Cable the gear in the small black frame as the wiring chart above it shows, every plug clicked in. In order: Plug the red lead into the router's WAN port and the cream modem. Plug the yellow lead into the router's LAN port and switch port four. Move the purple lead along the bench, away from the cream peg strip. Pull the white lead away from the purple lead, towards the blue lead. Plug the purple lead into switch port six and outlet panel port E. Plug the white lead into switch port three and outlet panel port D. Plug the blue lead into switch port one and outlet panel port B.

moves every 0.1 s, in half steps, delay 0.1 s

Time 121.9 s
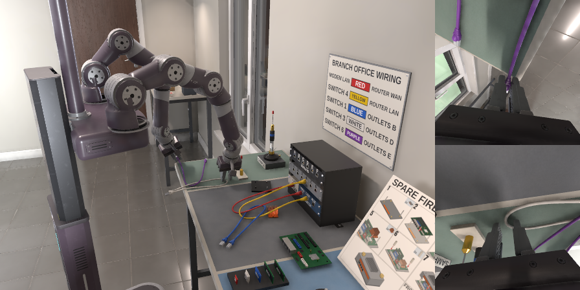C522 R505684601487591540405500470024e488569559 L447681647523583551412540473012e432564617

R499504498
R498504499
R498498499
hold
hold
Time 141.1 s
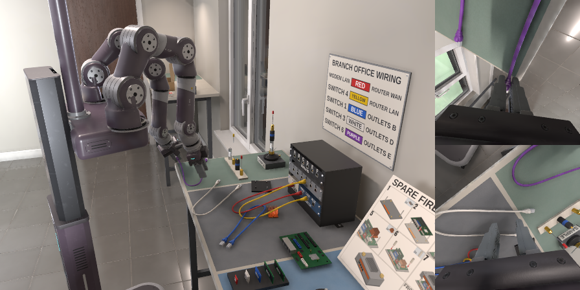C522 R482663576525593525507472596032e466540558 L447681647526582552414544474012e432564616

R482500584513464509500
R481500578512462507500 L498498499501500498500
R479498572510462507500 L498496499503500495500
R479498566508462506500 L498496499503500495500
R480498562505460505500 L498498499501500496500
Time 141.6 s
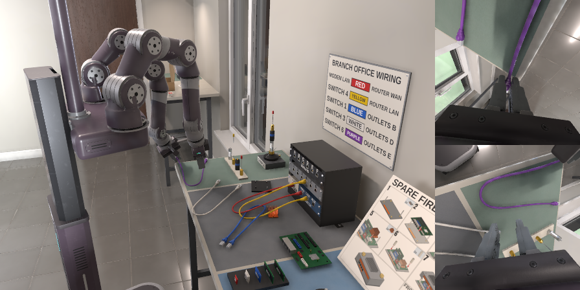C522 R478663598507591541479462590032e466543565 L446680647528580553416547474012e431565616

R481500557505460503500 L498498499501500496500
R482500553502460499500 L498498499501500496500
R485502548501462496500 L499498498501500496500
R490502544500462494500 L499496498503500495500
R493502541498462492500 L498496499503500495500
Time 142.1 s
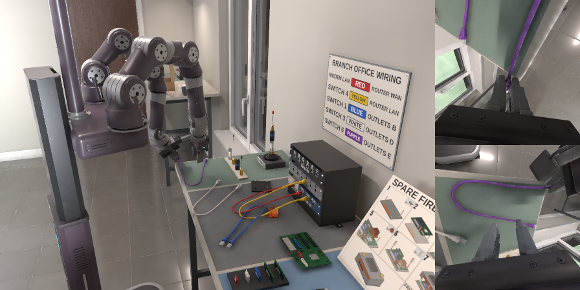C522 R473664613492590542449460576032e468545573 L446680647531579553417550475012e430566616

R498502538497464490500 L498498499501500496500
R502502537499466488500 L498498499501500496500
R507502538498466484500
R509500539499466482500 L499498498501502496500
R511500538501466481500 L499498498
